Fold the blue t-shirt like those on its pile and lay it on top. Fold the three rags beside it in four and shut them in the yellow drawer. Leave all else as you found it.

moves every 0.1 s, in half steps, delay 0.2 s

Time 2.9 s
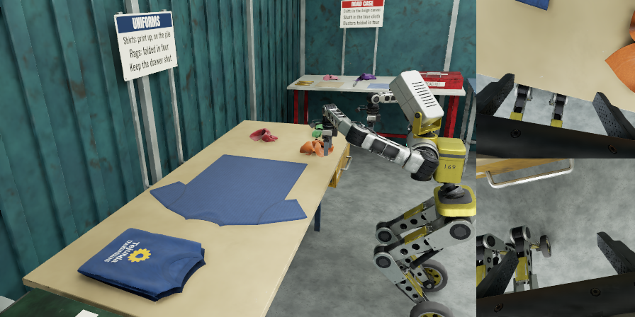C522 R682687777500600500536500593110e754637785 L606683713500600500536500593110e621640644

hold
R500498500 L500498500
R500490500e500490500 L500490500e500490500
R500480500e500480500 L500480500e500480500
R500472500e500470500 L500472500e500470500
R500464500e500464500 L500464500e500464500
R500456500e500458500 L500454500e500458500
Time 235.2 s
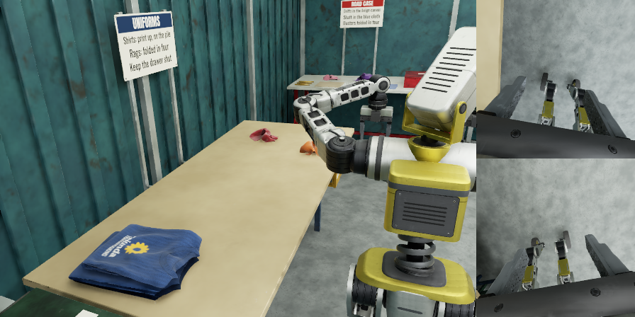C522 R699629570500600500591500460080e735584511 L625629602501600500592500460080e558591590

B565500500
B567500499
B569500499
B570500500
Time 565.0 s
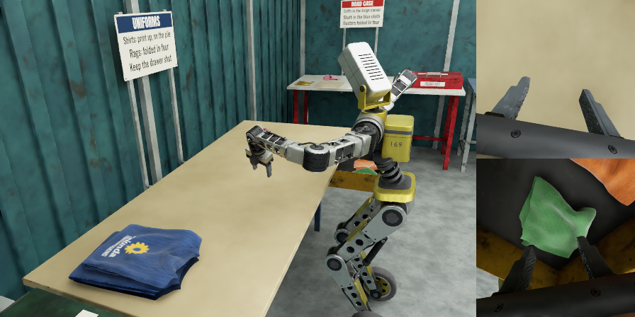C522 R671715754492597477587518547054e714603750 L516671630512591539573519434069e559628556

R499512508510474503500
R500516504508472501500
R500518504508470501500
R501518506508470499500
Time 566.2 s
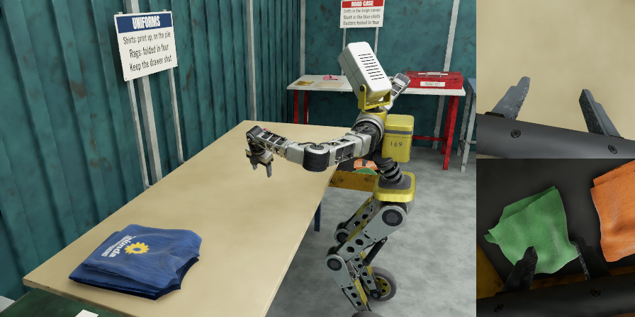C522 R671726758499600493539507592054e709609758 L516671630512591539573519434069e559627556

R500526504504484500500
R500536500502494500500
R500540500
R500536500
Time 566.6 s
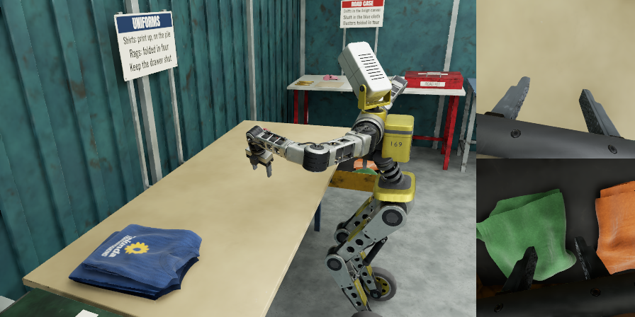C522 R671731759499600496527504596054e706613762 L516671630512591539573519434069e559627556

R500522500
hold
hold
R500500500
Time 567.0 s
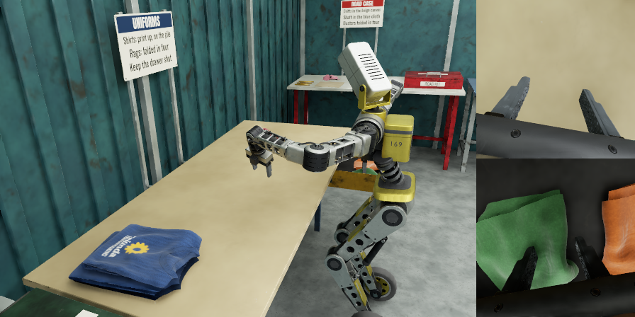C522 R671736759499600496527504596054e704617764 L516671630512591539573519434069e559627556

hold
R500504500
R500506500
R500506500
R500506500
R500506500
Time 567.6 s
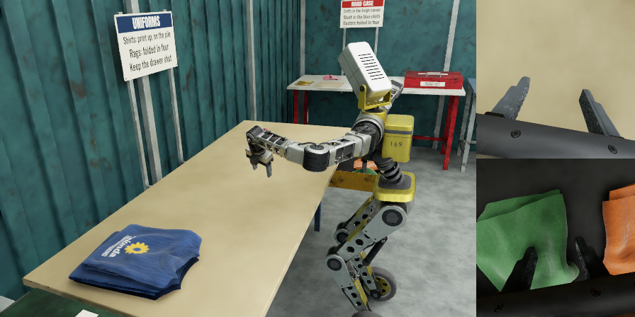C522 R671737759499600496527504596054e704618765 L516671630512591539573519434069e559627556

R500506500
R500506500
R500506500
R500506500
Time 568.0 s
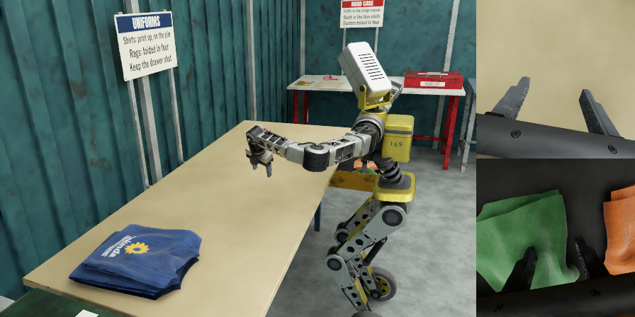C522 R671739759499600496527504596054e703619765 L516671630512591539573519434069e559627556

R500506500
R500508500
R500508500
R500506500
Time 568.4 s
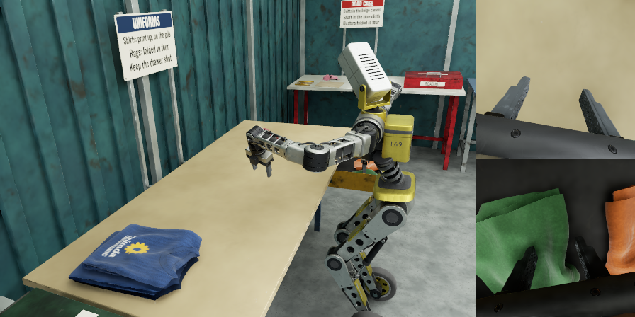C522 R671740759499600496527504596054e703620766 L516671630512591539573519434069e559627556

R500506498
R500508498
R500508500
R500506500
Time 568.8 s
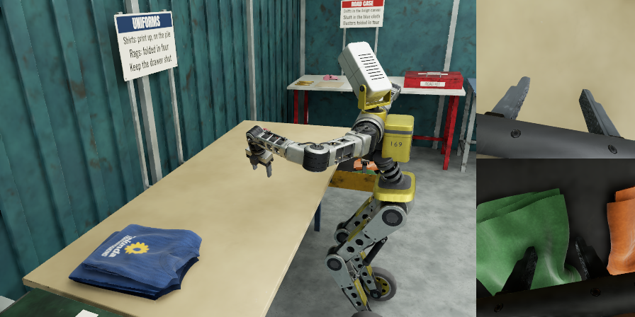C522 R671741758499600496527504596054e702622767 L516671630512591539573519434069e559627556

R500506500500500500496
R500506500
R500506498500500498495
R500506498
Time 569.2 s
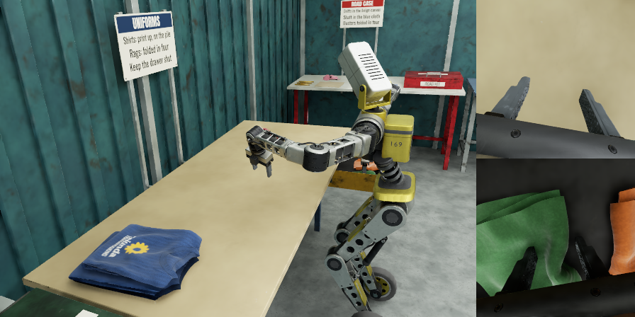C522 R671742758499600496527505596050e702622767 L516671630512591539573519434069e559627556

R500506496502500500496
hold
R500504496502500500496
R500506496
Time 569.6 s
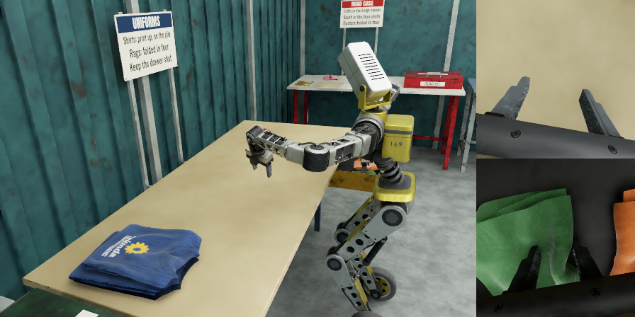C522 R670742757499600496527504596042e702622767 L516671630512591539573519434069e559627556

R500506496500500500496
R500506496
R500506496500500500496
R499504494
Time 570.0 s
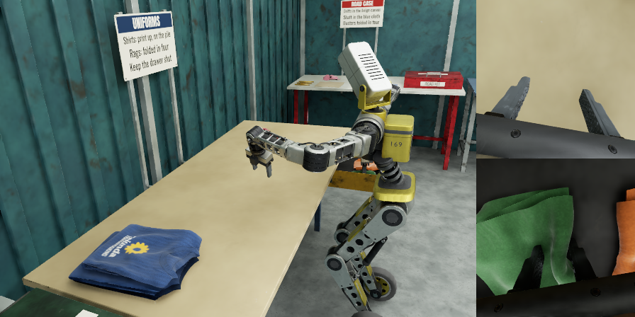C522 R670742757499600496527504596034e702622767 L516671630512591539573519434069e559627556

R500506496502500498497
R500506496
R500506496500500500495
R500506496
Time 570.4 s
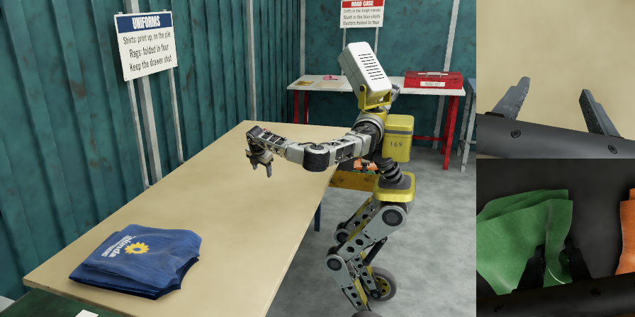C522 R670742756499600496527504596027e701623767 L516671630512591539573519434069e559627556

R500506496500500500495
R499506494
R497506494500500500496
hold
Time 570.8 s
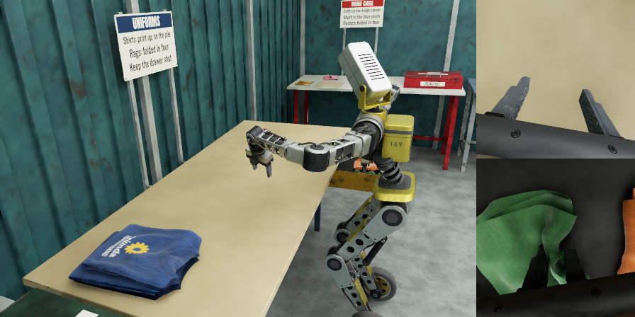C522 R670742755499600496527504596019e702623767 L516671630512591539573519434069e559627556

R500506496500498500494
R499506494
R499506494500500500494
R497506492500500498494
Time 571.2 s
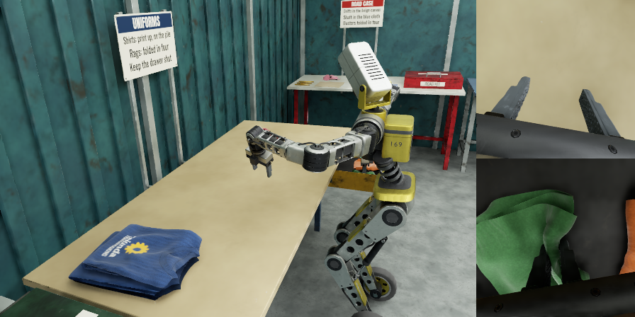C522 R670742754499600496527504596013e701623767 L516671630512591539573519434069e559627556

R497506490
R499506492500500500500
hold
hold
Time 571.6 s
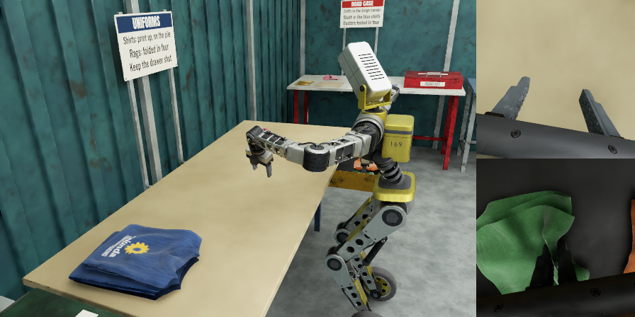C522 R669742753499600496527504596007e701624768 L516671630512591539573519434069e559627556

hold
R500494500
R500482500
R502470500498500500500
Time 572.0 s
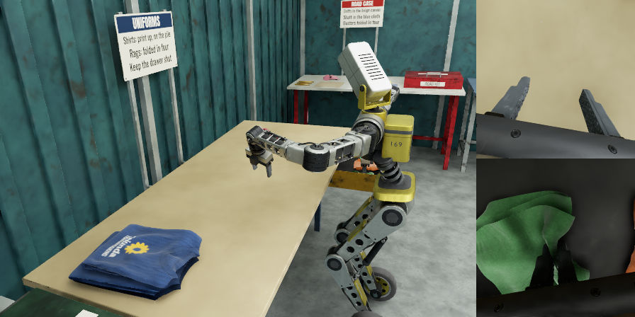C522 R669742752499600496527504596006e702623767 L516671630512591539573519434069e559628556

R502464500496500502500
R500464498
R500464500496502502500
R502462504496502502500
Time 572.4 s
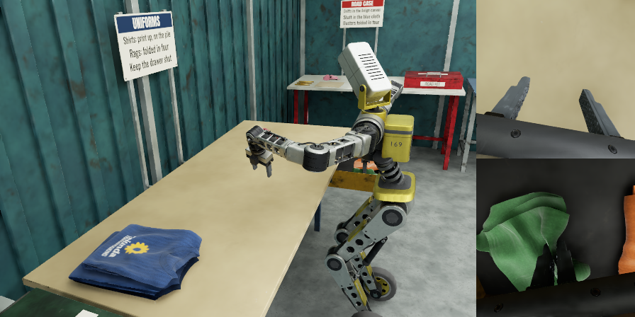C522 R669735752498600494527506596006e705617764 L516671630512591539573519434069e559627556

R505460512496504502500
R505460514496504500500
R503460514496504500500e506462477
R503460514494504503500e508464475
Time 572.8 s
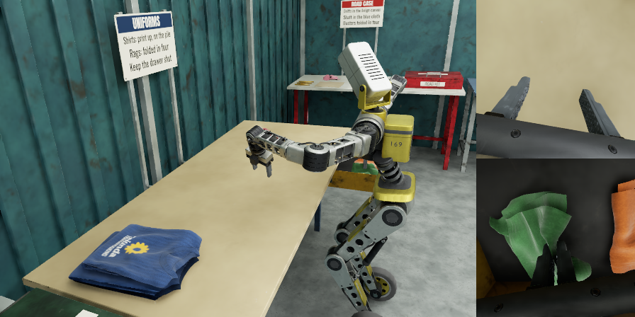C522 R670726754497600492529509595006e706608760 L516671630512591539573519434069e559627556

R503460514494506503500e506464475
R505462514496506500500
R505462514496504500500
R506466518496504502500
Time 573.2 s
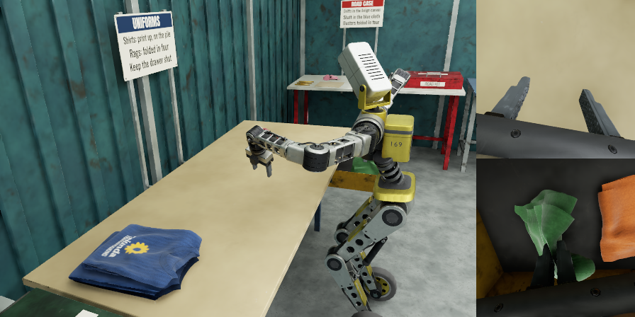C522 R671717757495599488533513594006e708600754 L516671630512591539573519434069e559628556

R508472523496504502500
R511476525494506501500
R510476523494506501500
R510474523496504502500
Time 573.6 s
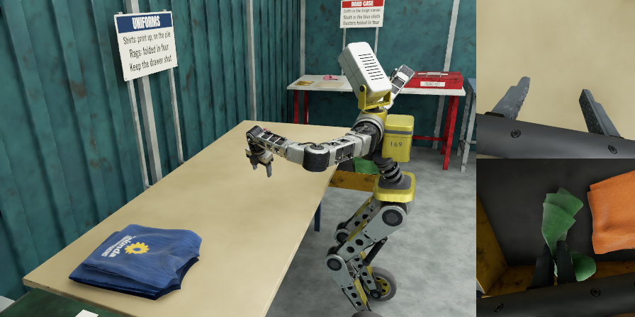C522 R673711761494599485536516592006e710596749 L516671630512591539573519434069e559628556

R510474523496504500500
R510474523494504501500
R510476523496504500500
R506486516
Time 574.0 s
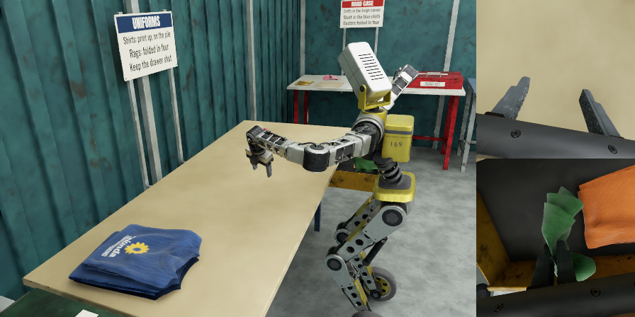C522 R675705766492598482539520590006e713596745 L516671630512591539573519434069e559628556

hold
R500500500
hold
hold
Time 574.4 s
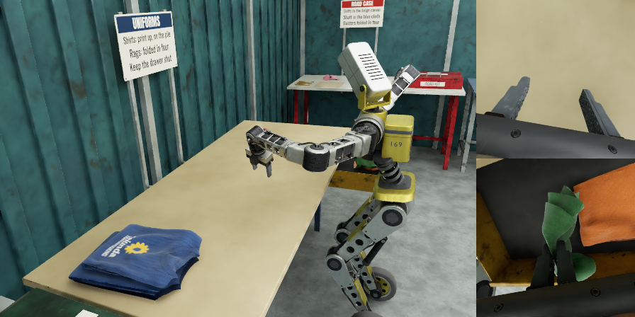C522 R675703768492598481539520590006e714596744 L516671630512591539573519434069e559628556

hold
hold
hold
hold
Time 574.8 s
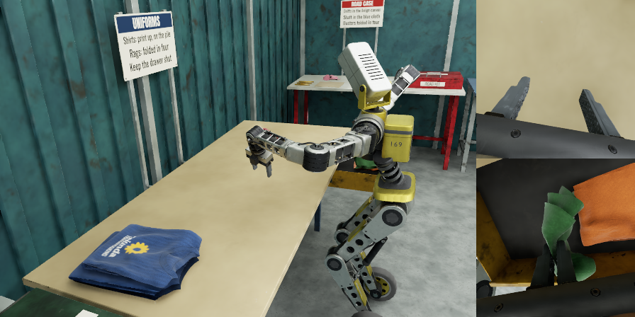C522 R676703768492598481539520590006e714596744 L516671630512591539573519434069e559628556

hold
hold
hold
hold
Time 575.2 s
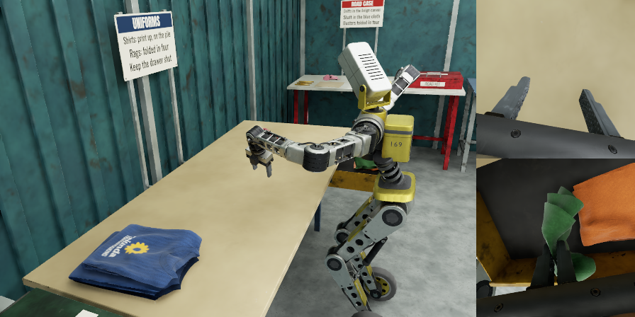C522 R676703768492598481540520590006e714596744 L516671630512591539573519434069e559628556

hold
hold
hold
hold
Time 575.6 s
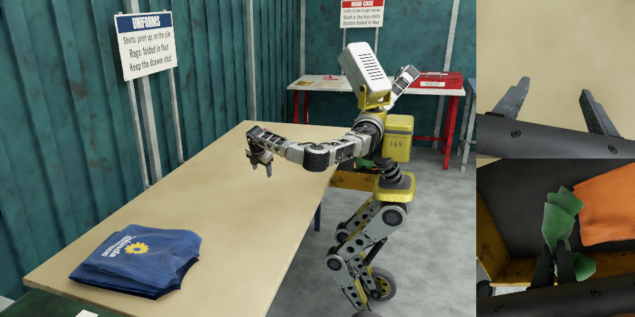C522 R676703768492598481540520590006e714596744 L516671630512591539573519434069e559628556

hold
hold
hold
hold
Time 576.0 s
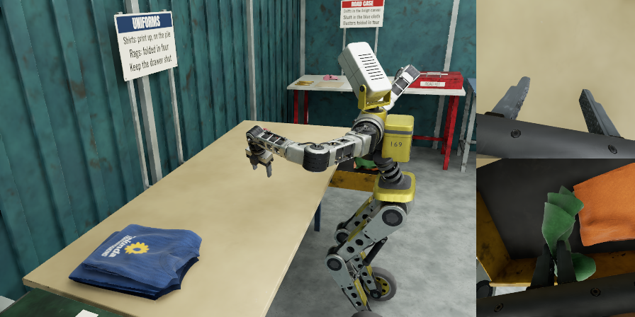C522 R676703768492598481540520590006e714596744 L516671630512591539573519434069e559628556

hold
hold
hold
hold
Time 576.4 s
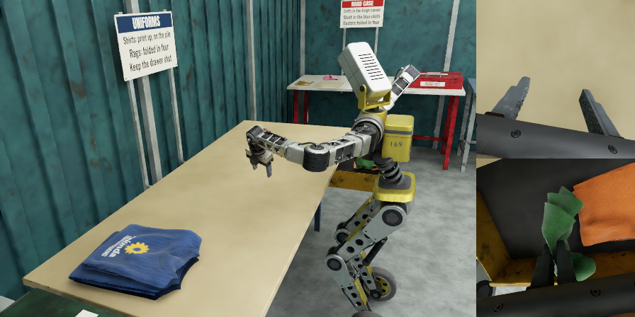C522 R676703768492598481540520590006e714596744 L516671630512591539573519434069e559628556

hold
hold
hold
hold
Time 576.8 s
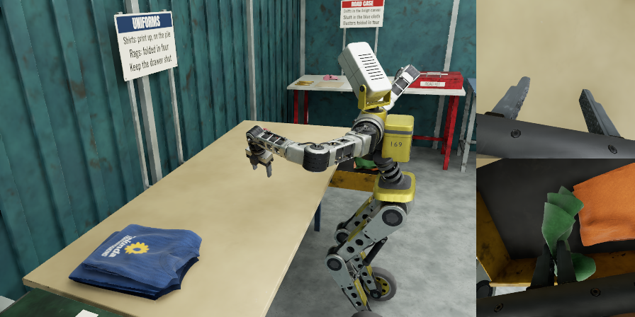C522 R676703768492598481540520590006e714596744 L516671630512591539573519434069e559628556

R502516498496500502500
R502530498
R502536498496500502500
R501534494494500503500
R497528486494502503500
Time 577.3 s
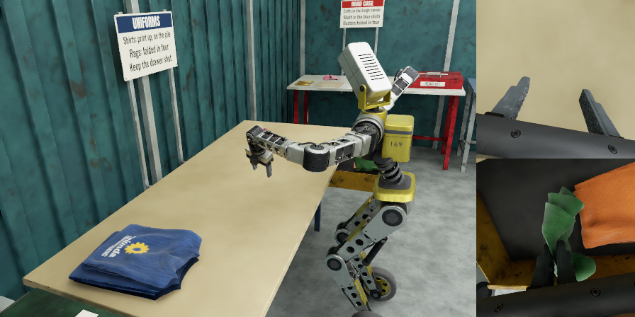C522 R676708768491597479539523589006e714599747 L516671630512591539573519434069e559628556

R490522479494500503500
R489518475494500503500
R489518475494500503500
R489518475
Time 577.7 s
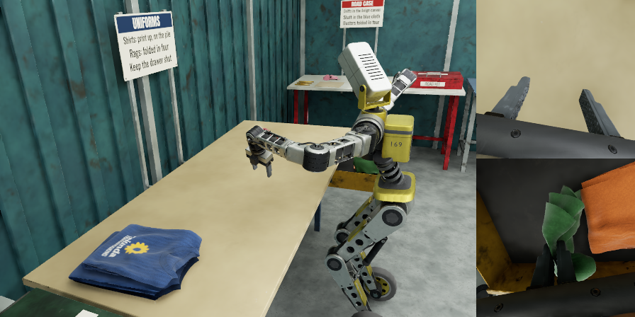C522 R674714764489596474539528588006e713602750 L516671630512591539573519434069e559628556

R487520475496500500500
R489520475494500503500
R489522475
R487522473
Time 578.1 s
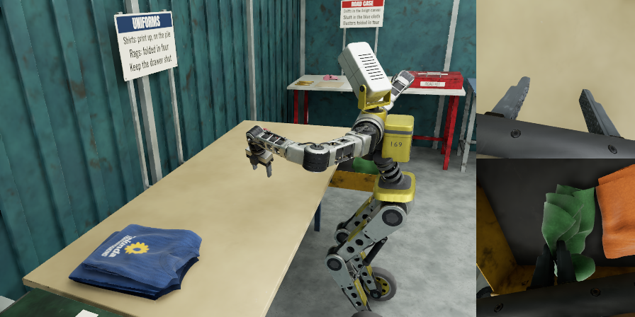C522 R672718758487595471539532587006e712605753 L516671630512591539573519434069e559628556

R487522473498500500500
R489524473
R489524473498500500500
R489524473496500500500
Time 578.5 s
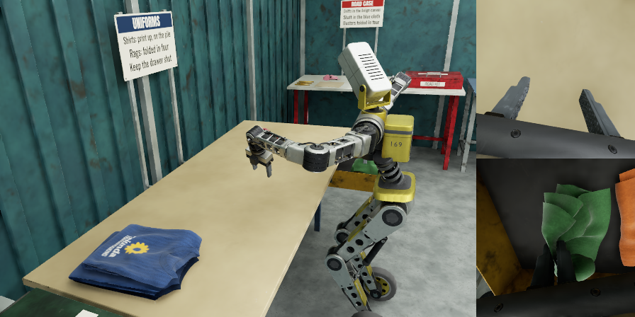C522 R669723753487594470538533586006e709607757 L516671630512591539573519434069e559628556

R487522475
R490522477502500500500
R490522479504500500500
R490524479506500497500
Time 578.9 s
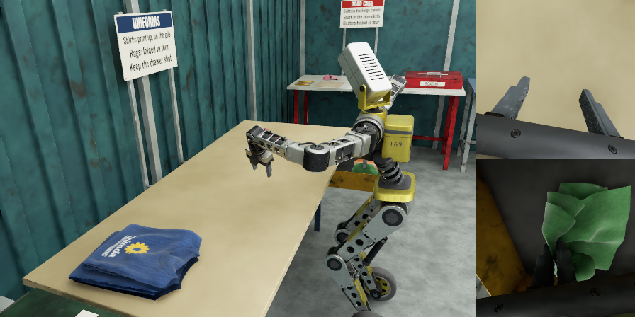C522 R667728747487594469538534586006e705611762 L516671630512591539573519434069e559628556

R490524479506500497500
R492522479506500497500
R492522479
R492522479504500498500
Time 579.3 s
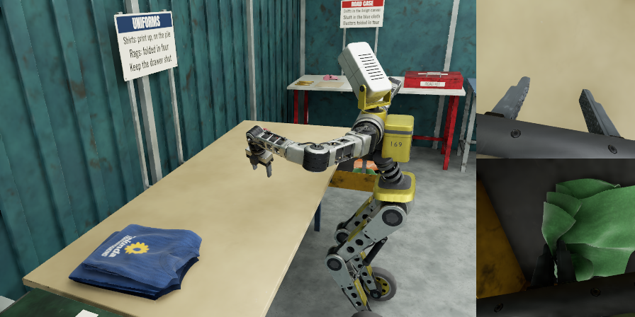C522 R665733743488596473539530587006e701615766 L516671630512591539573519434069e559628556

R490520481506500497500
R493512489
hold
hold
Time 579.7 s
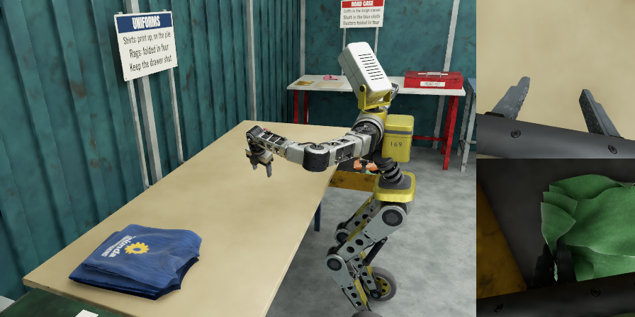C522 R663737739489596476539526588006e700621768 L516671630512591539573519434069e559628556

hold
R497504490
R494506480502500500508
R492504481
R492500485500500500508
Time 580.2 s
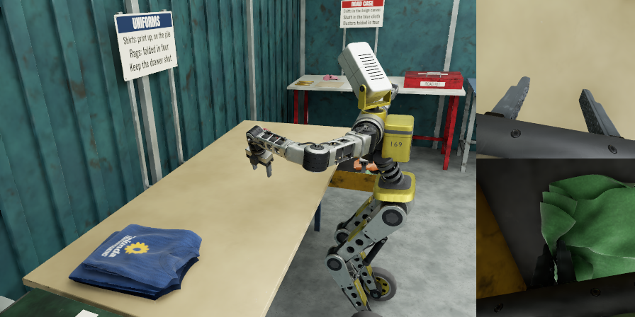C522 R663738737490596476539526588007e700622768 L516671630512591539573519434069e559628556

R495498486498500502500
R495498486496500502500
R490500479490500503500
R485500467484500506500
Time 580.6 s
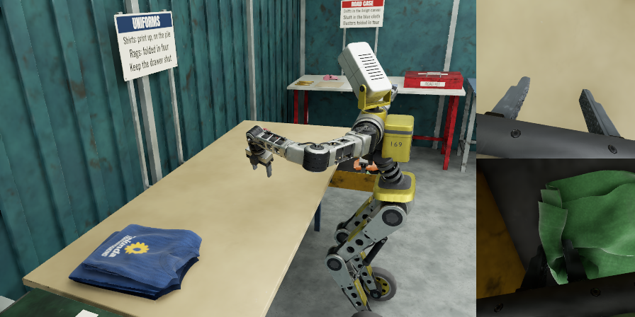C522 R661738734489596476539527588022e699623769 L516671630512591539573519434069e559628556

R482500462483500508500
R484496463483500508500
R492478481486500505500
R500460496490500505500
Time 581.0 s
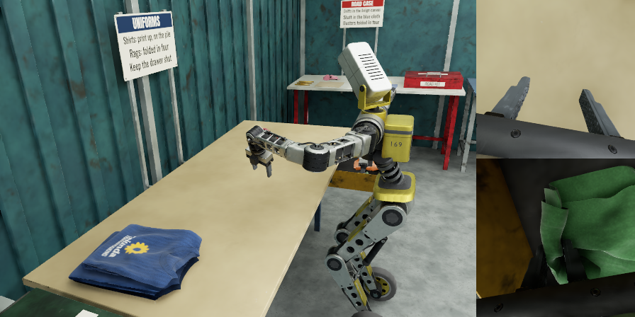C522 R658737727485593465538538585022e697626770 L516671630512591539573519434069e559628556

R502450504492500505500e524450480
R505450508492502503508e524450476
R510458515490512497500e522454476
R517468524489522491515
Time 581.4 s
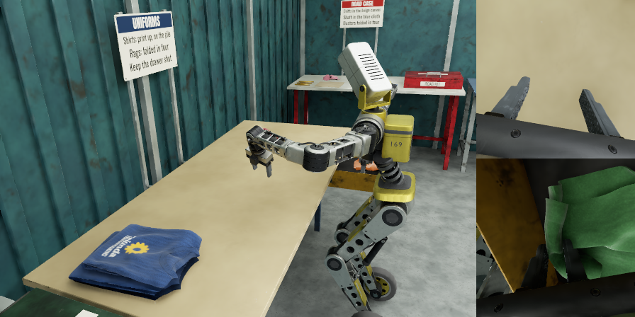C522 R658729726481589459536545581022e701616767 L516671630512591539573519434069e559628556

R519472530489528487500
R519472530491528487508
R519472528491528487500
R519474528489528487507
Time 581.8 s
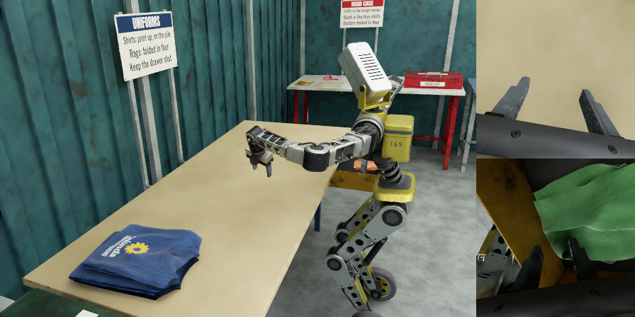C522 R661722732481587455552548571045e706609761 L516671630512591539573519434069e559628556

R519474528489528487500
R519472528491528487508
R519472530491528487500
R519474528490528485508
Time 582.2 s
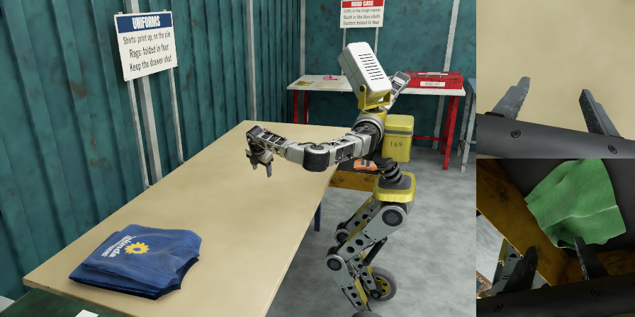C522 R666716738479586453570547554060e710604755 L516671630512591539573519434069e559628556

R514484517490530485500
R507492507490530483508
R504496502488530483500
R502496500490532483508
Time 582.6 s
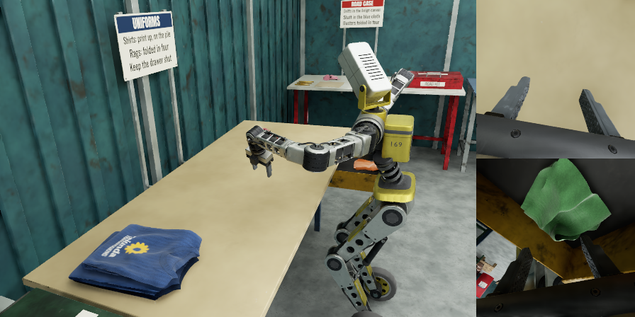C522 R669711743478585452585541534076e710601752 L516671630512591539573519434069e559628556

R502496500490532481500
R502496502490530481508
R504496502490530483500
R504496502490530483508
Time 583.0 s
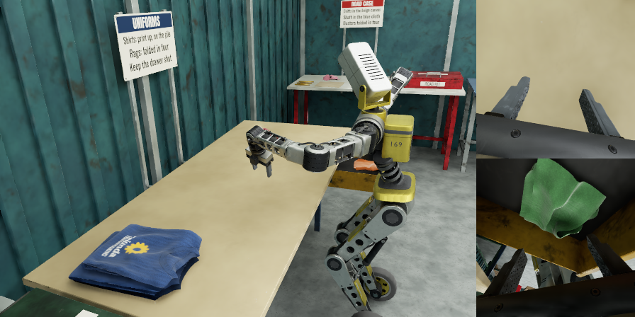C522 R669710743478584450595530510092e708599753 L516671630512591539573519434069e559628556

R504496502490532483500
R502496502492528485500
R502496500495518490500
R500498500498506496500
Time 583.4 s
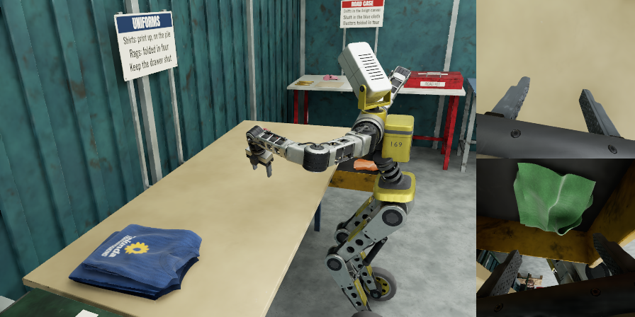C522 R670709743477583449597518485100e707597754 L516671630512591539573519434069e559628556

hold
hold
hold
Re515508492
